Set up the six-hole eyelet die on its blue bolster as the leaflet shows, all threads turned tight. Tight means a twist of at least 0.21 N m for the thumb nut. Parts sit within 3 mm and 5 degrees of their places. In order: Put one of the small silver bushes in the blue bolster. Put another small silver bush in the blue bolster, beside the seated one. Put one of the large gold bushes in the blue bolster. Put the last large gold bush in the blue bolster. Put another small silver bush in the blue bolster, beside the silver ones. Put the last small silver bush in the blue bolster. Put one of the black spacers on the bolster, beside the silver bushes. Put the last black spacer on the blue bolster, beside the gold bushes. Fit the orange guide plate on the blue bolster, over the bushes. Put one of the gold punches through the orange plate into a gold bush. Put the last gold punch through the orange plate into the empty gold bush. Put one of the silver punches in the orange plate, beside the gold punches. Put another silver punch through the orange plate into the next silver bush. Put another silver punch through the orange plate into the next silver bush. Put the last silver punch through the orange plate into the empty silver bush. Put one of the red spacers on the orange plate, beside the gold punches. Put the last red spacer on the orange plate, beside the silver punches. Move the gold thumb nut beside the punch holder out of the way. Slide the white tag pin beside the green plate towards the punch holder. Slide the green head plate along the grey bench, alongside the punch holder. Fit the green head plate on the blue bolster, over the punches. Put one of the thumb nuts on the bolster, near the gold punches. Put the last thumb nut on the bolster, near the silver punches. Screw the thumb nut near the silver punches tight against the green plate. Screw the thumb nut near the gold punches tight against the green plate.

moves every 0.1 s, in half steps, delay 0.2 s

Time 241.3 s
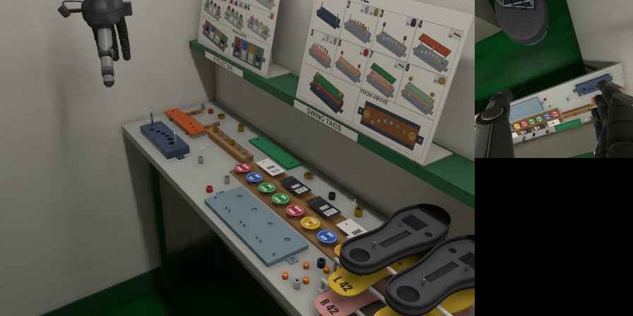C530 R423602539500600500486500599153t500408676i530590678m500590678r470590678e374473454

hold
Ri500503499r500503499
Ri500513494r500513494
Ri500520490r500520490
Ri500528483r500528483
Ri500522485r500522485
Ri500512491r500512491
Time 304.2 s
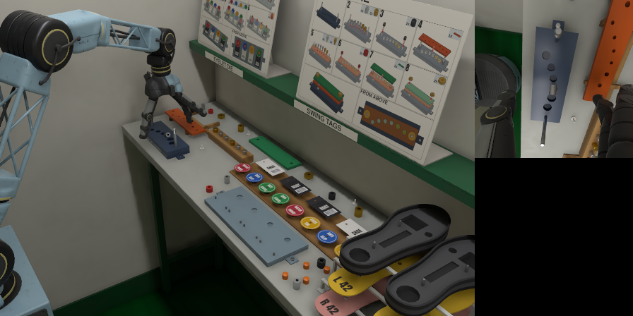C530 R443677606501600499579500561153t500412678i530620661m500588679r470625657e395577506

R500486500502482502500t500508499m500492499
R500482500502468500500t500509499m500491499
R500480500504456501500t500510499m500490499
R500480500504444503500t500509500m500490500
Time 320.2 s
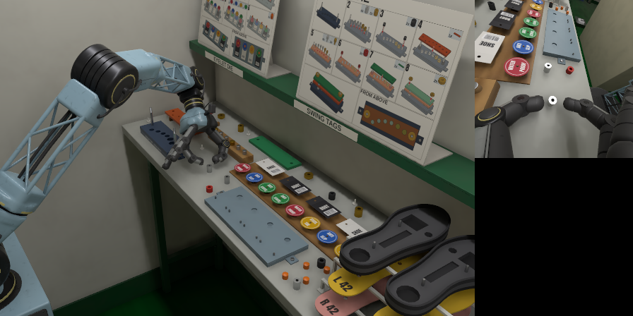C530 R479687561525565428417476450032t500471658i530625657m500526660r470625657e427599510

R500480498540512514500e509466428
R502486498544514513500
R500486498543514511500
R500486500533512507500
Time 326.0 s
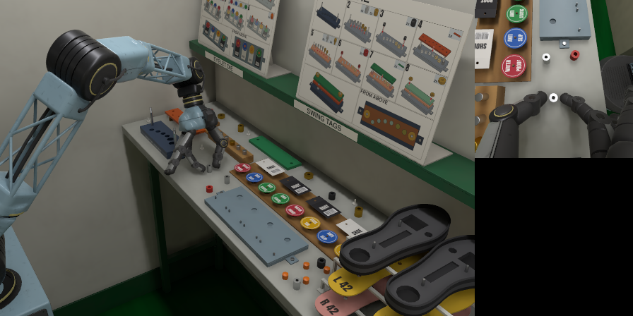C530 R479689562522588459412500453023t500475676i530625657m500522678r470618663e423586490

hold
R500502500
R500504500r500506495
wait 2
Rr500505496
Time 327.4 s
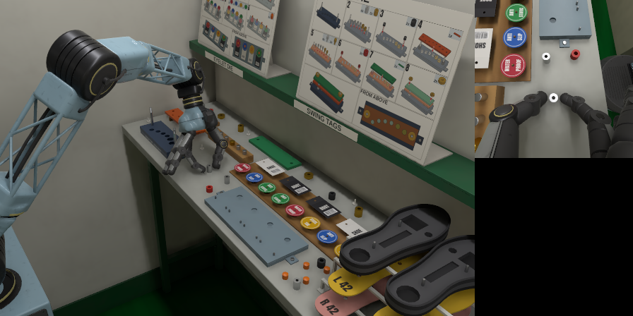C530 R479689562522588459412500453023t500476676i530625657m500522678r470624657e423586490

Rt500500499
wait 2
Rt500505500m500498501
Rm500496500
hold
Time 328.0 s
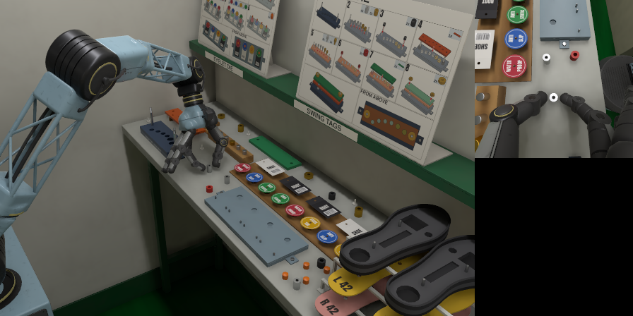C530 R479688562522588459412500453023t500476676i530625657m500522678r470624657e423586490

Rt500505500m500495500
Rt500505500m500495500
Rt500505500
Rt500502499m500497499
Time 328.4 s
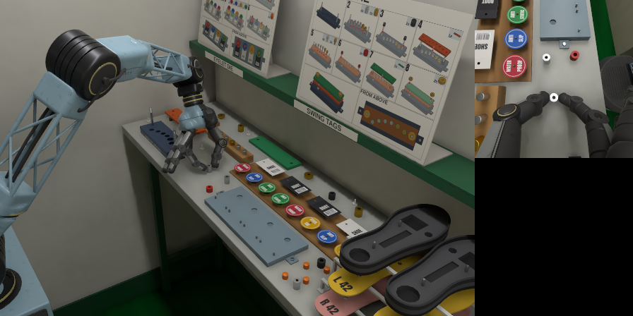C530 R479688562522588459412500453014t500481676i530625657m500518678r470624657e423586490

Rt500504498i500495504m500493497r500495504
Rt500505497i500493506m500491496r500493506
Rt500506497i500493506m500490496r500493506
Rt500506498i500492506r500492506
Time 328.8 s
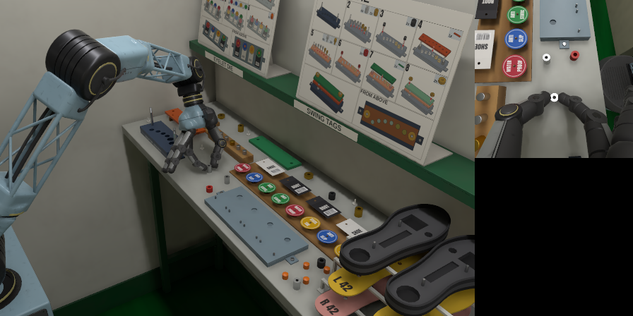C530 R479688562522588459412500453011t500482676i530624658m500517678r470624658e423586490

Ri500492506r500492506
Ri500492506r500492506
Ri500492505r500492505
Ri500492505r500492505
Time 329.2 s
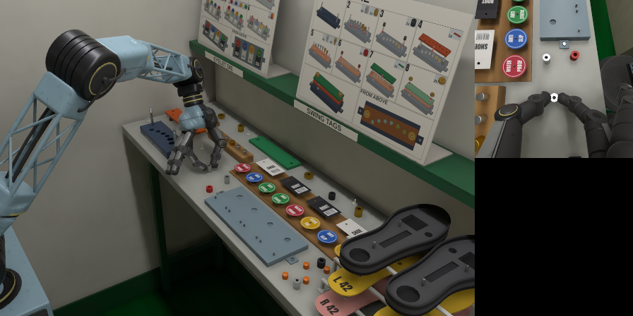C530 R479688562522588459412500453010t500483676i530614665m500516678r470614665e423586490

Ri500492505r500492505
Ri500492505r500492505
R500498498
R500496498
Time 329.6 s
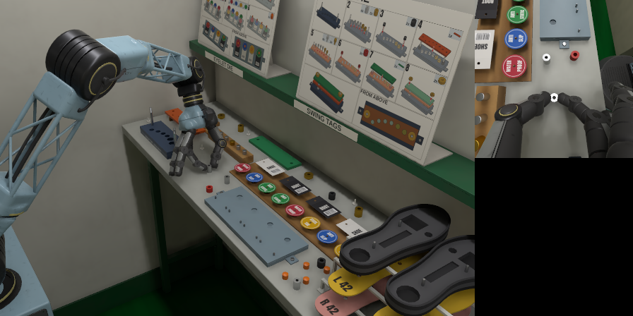C530 R479688562522588459412500453010t500483676i530605672m500516678r470605672e423586490

R500494500
R500490500
R495484503
R489478506
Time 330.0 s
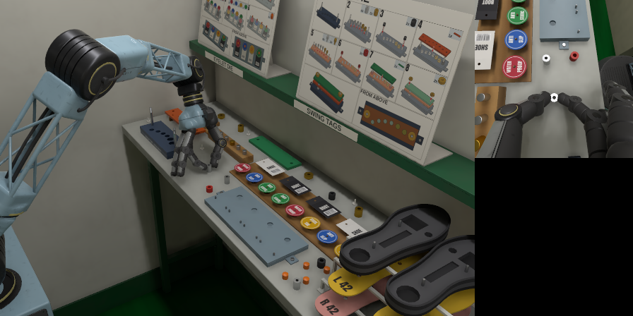C530 R479687562522588459412500453010t500483676i530599675m500516678r470600675e423585490

R476466517
R465450531502500500500
R455430550505500503500
R447416567507500504500
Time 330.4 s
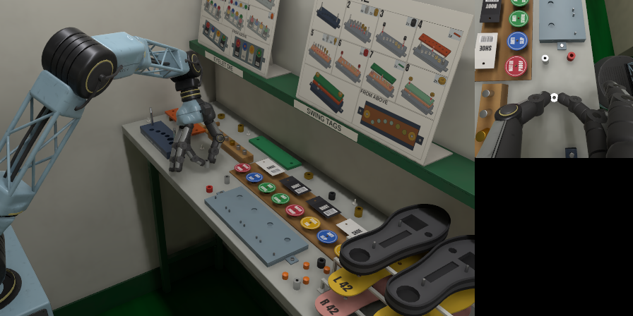C530 R476683563522588459412500453010t500483676i530599675m500516678r470599675e421584490

R445408576509500506500
R442408582511500506500e488504526
R439432585513500507500
R430470592513500507500
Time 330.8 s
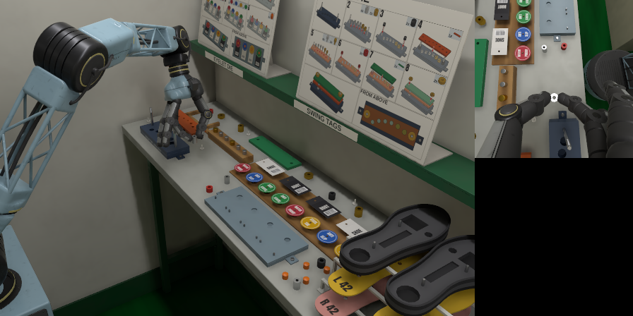C530 R466667576520591463412500453010t500483676i530599675m500516678r470599675e416582494

R427520593512500509500
R432564582513500507500
R443586566511500506500
R452586553507500504500
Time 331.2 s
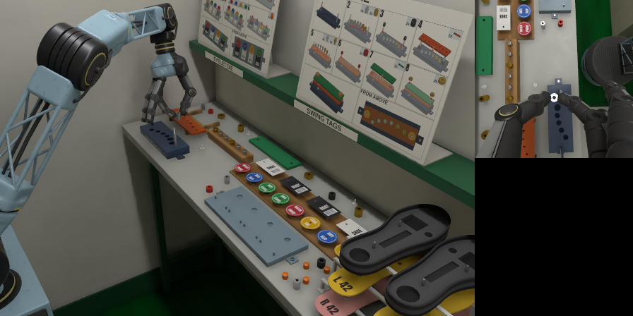C530 R453659594515595471412500453010t500483676i530599675m500516678r470599675e415585502

R468572538
R484554519
R495534505
hold
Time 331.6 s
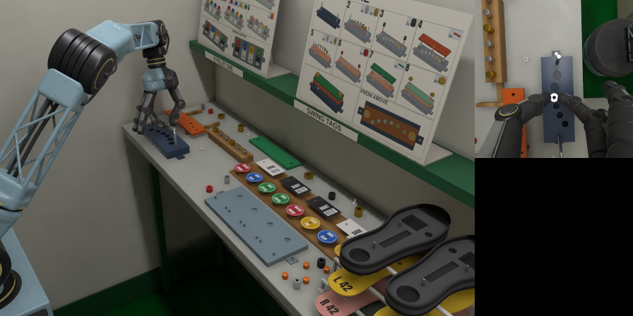C530 R443676606513596476412500453010t500483676i530599675m500516678r470599675e416591510

hold
R500498500502500500500
hold
hold
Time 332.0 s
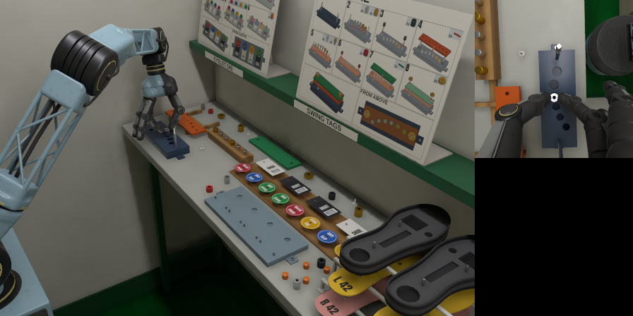C530 R442680607513596476412500453010t500483676i530599675m500516678r470599675e417592511

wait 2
R500502498
hold
R502504498
R502504500
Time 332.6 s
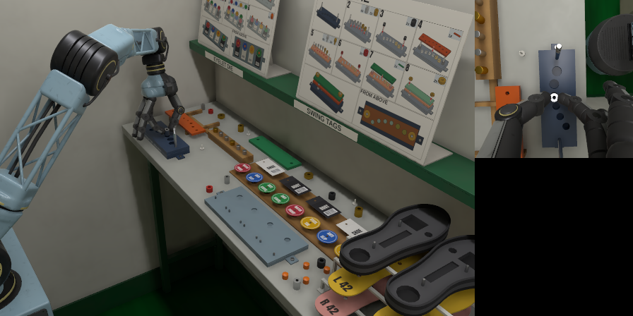C530 R442680607513596477412500453010t500483676i530599675m500516678r470599675e417592510

R500504500
R500502500
R500502498
hold
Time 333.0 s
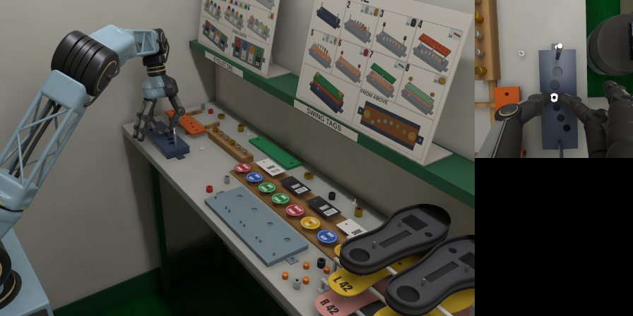C530 R443681607513596477412500453010t500483676i530599675m500516678r470599675e417592510

hold
R500502500
hold
hold
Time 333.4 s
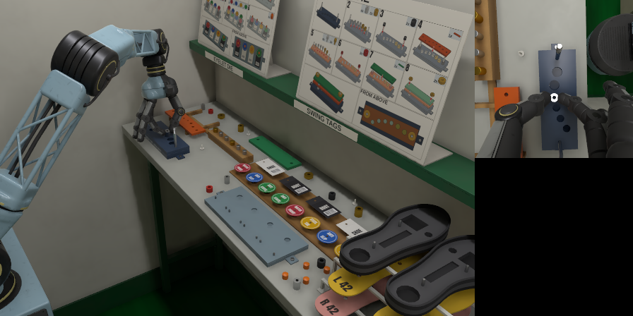C530 R443681606513596477412500453010t500483676i530599675m500516678r470599675e417592510

hold
hold
R498500500
hold
hold
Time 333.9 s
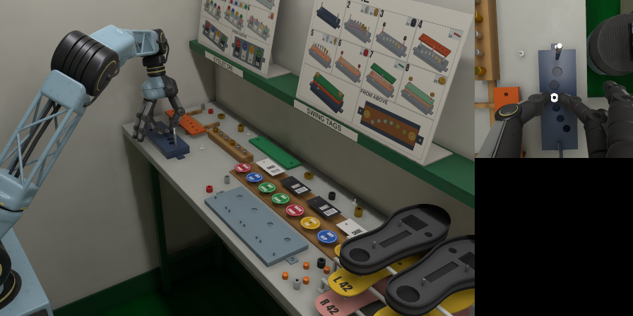C530 R442681606513596477412500453010t500483676i530599675m500516678r470599675e417592510

R500500500496500499500
R500500500495500497500
hold
hold
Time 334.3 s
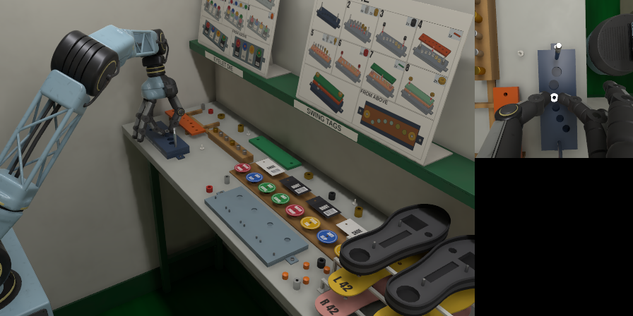C530 R442681606513596476412500453010t500483676i530599675m500516678r470599675e417592511

R500500498498500500500
R500500500
hold
hold
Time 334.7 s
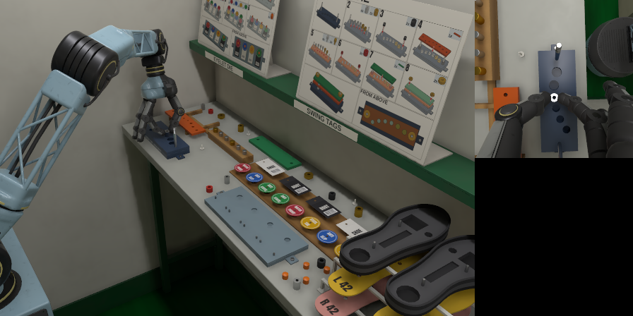C530 R442681606514596474412500453010t500483676i530599675m500516678r470599675e417592512

hold
R497502504493500496500
R497502505484500490500
R494506511476500487500
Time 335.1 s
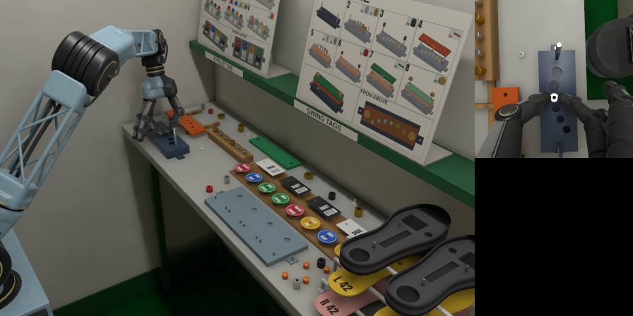C530 R442681606514595474412500453010t500483676i530599675m500516678r470599675e417593512

R494504509476500487500
R497504505484500490500
hold
hold
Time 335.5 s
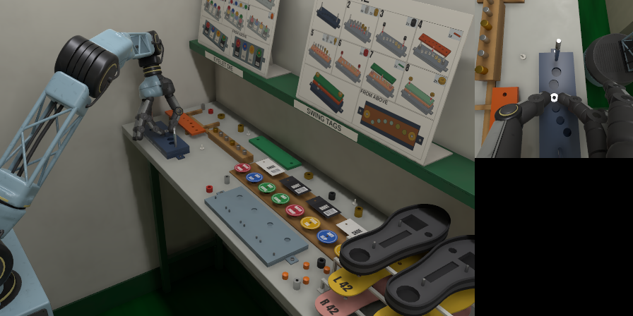C530 R441682608521589460412500453010t500483676i530599675m500516678r470599675e414598522

R500498500
hold
hold
R500500500
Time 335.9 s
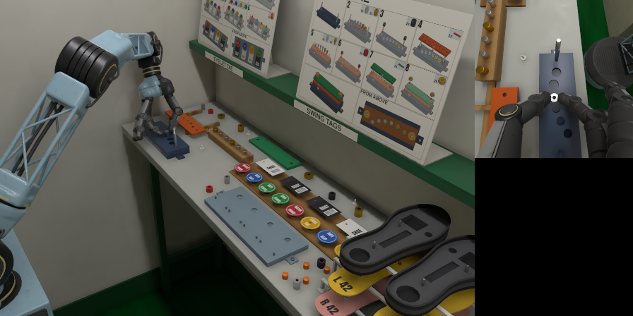C530 R442682608522588459412500453010t500483676i530599675m500516678r470599675e413599524

hold
Rt500504499m500493498
Rt500501499m500498499
Rt500499500m500501500
hold
Rt500499500m500501500
Rt500499500
Rt500497500m500503500
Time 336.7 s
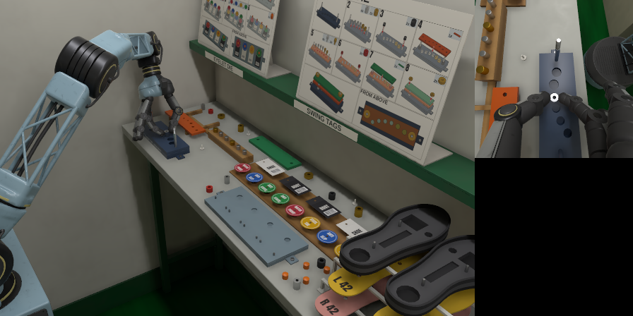C530 R441682608522588459412500453013t500481676i530599675m500518678r470599675e413599524

Rt500495500i500503498m500504500r500503498
Ri500514491m500503500r500514491
Ri500519487r500519487
Ri500519487r500519487
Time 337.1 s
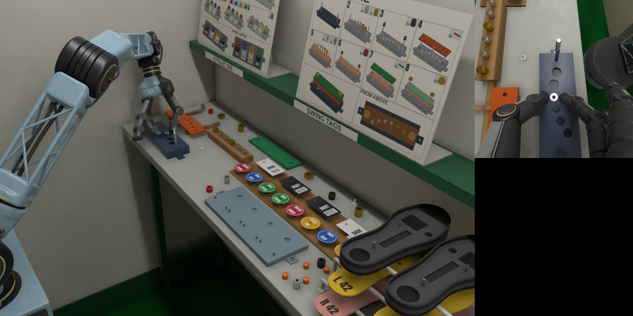C530 R441682608522588459412500453020t500478676i530600674m500521678r470600674e413599524

Ri500513490r500513490
Ri500508494r500508494
R500498500
R500496500i500503498r500505496
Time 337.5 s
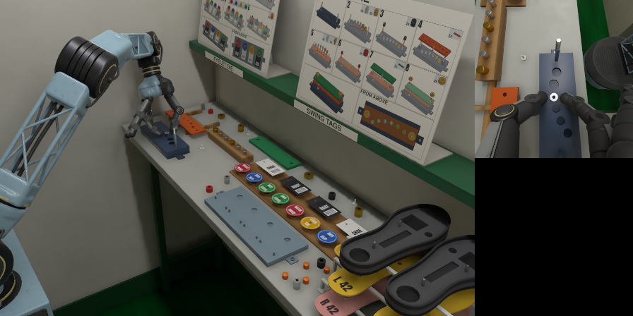C530 R441682608522588459412500453022t500476676i530621660m500522678r470622660e413599524

hold
Rr500502498
Ri500501499
hold
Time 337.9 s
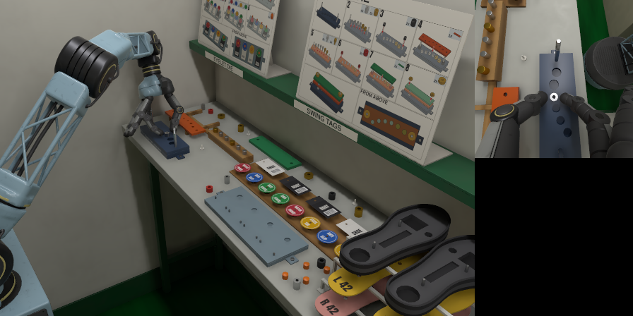C530 R441682608522588459412500453022t500476676i530623658m500522678r470625657e413599524

R500498498
R501484496
R504466493500504500500
R514446474504514503500
R524436452507528504500
R535426432509544504500e515464436
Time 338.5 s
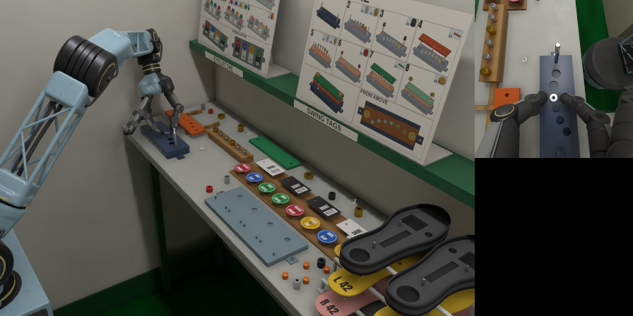C530 R442679607522588458411500454022t500476676i530623659m500522678r470624657e413598523

R540424425511556504500
R553436423511562504500
R563454423511564504500
R572480431510566502500
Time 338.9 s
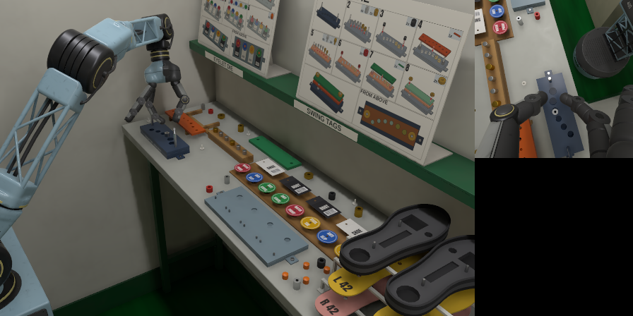C530 R446667598511591460403501474022t500476676i530623659m500522678r470624657e414591511

R576498438510566502500
R579512445510564500500
R578522449509564498500
R576530448509564496500
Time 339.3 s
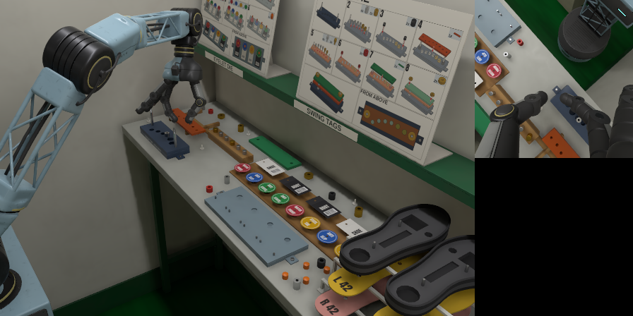C530 R460659582491594468403499525022t500476676i530623659m500522678r470624657e418586499

R573534446509562496500
R570538439509562494500
R565542434508564493500
R559548422508562493500
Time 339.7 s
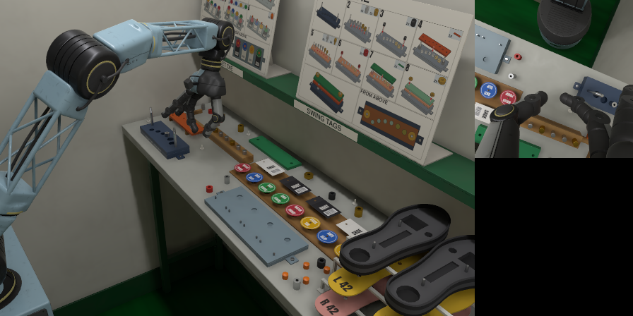C530 R476665571481596480424498565022t500476676i530623659m500522678r470624657e423586491

R554554415508560493500
R543552419506550493500
R533544431504538493500
R521534449501522494500
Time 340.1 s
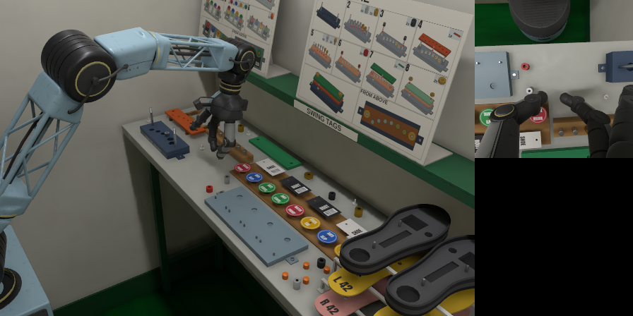C530 R488675557479598494459497591022t500476676i530623659m500522678r470624657e423582480

R513522466500510498500
R505512485
hold
R500500500500500498500
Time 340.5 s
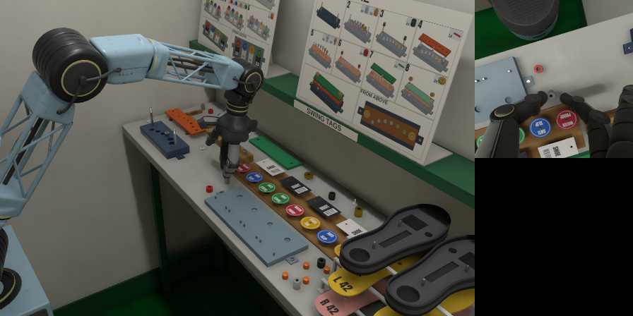C530 R493682546482598499478497597022t500476676i530623659m500522678r470624657e421580475

R500498500
hold
hold
hold
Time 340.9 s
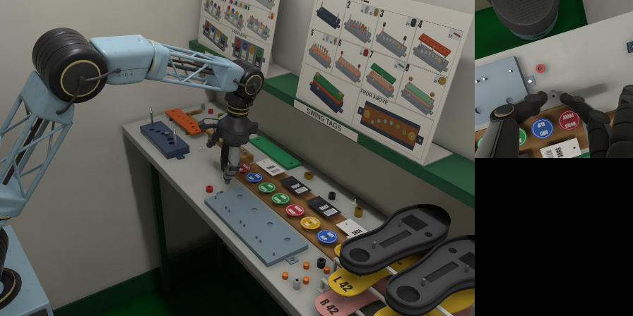C530 R493683545482598499478497598022t500476676i530623659m500522678r470624657e421580474

R504502501
R508506502
R508512502
R502516500
R500516500
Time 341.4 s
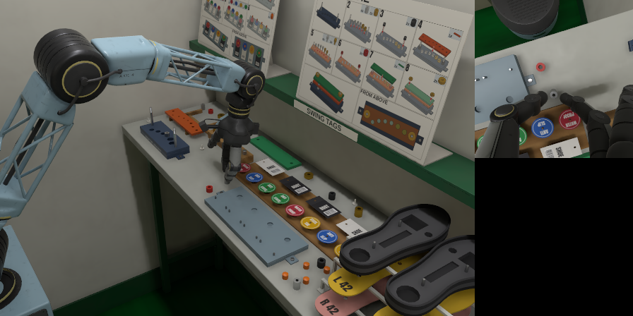C530 R494684545482598499478497597022t500476676i530623659m500522678r470624657e422580475

R500514500
R500508500
R500504500
R500502500
